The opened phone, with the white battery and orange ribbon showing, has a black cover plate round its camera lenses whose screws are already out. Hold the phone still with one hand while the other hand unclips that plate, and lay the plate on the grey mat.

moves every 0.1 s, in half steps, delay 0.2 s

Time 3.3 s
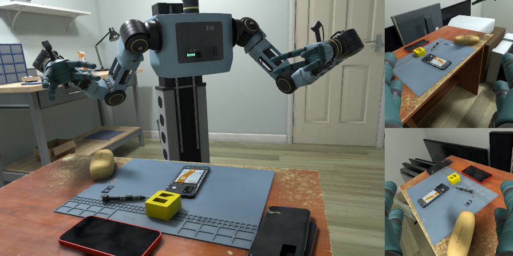C514 R417513449562524426422528444111t519434631i519566631m481566631r481434631e415534550 L568512462408519465466510594112t519566631i519434631m481434631r481566631e597533547

R499498502 L499498502
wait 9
Re506508494
Re515520482
Re522530470
R508504496504502501500t500512500i500488500m500488500r500512500e519528471 L494504500501498498500t500488500i500512500m500512500r500488500
R519512488509504503500 L479512493503492497500
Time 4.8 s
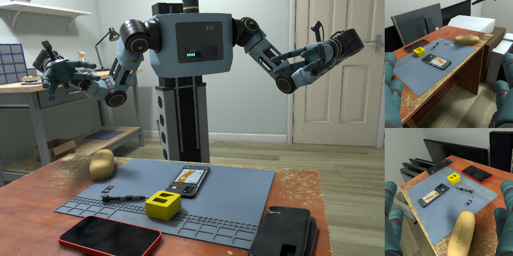C514 R417513449562524425422528444111t519434631i519566631m481566631r481434631e415535549 L568512462408519465466510594112t519566631i519434631m481434631r481566631e597533547

R539524474519508507500t500511500i500489500m500489500r500511500 L459524485509486493500t500489500i500511500m500511500r500489500
R559534460530514511500t500510499i500490499m500490499r500510499 L439536476514478490500t500489499i500511499m500511499r500489499
R574544448538518514500t500511498i500490499m500490499r500510499 L424542468517472487500t500489500i500511500m500511500r500489500
R583546441541520515500t500511494i500489496m500489496r500511496 L416546463520470486500t500489500i500511500m500511500r500489500
